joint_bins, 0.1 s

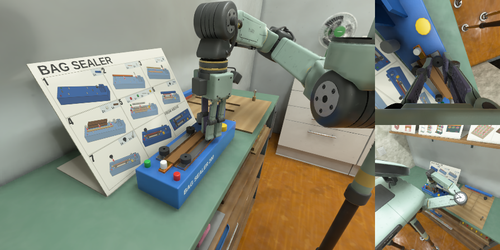R joints 62 99 -66 141 -65 97 -159, 497 54 93, 0 0 -100, -88 47 0, 22. Torso joints 607. Base. Camera 323 460 323, 46 -77 -45, -86 -51 0

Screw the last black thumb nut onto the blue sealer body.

131 136 126 128 130 120 164 1 128 128 128 128
